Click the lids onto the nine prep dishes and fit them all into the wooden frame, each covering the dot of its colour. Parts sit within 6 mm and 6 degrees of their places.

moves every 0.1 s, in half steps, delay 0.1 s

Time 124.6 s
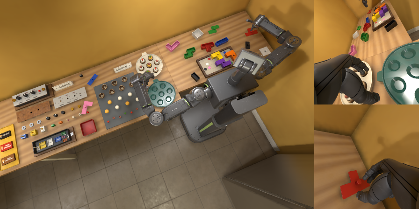C574 R690821507500600499560501580027t513520605i517560606m503560605r493527556l484528553e711762422 L469805382500600500437500422053t513493605i518427606m503427605r493472556l484472552e484771300

R540544529
R519524515502502499500
hold
R500502502
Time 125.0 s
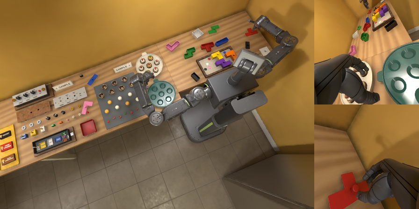C574 R697828513500600499561501579027t513520605i517560606m503560605r493527556l484528553e709765425 L469805382500600500437500422053t513493605i518427606m503427605r493472556l484472552e484771300

hold
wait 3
R499498498
R497498497
hold
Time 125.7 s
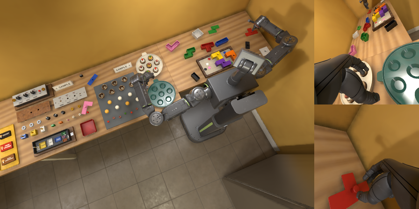C574 R697828513500600500561500579027t513520605i517560606m503560605r493527556l484528553e708765425 L469805382500600500437500422053t513493605i518427606m503427605r493472556l484472552e484771300

hold
hold
R498516500
R496532499502498500500
R496540499
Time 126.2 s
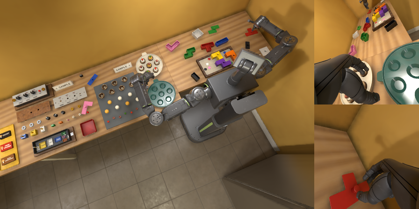C574 R696829513500600500561500579027t513520605i517560606m503560605r493527556l484528553e708765425 L469805382500600500437500422053t513493605i518427606m503427605r493472556l484472552e484771300

R499534498
R500526498
R500520498
R500512498
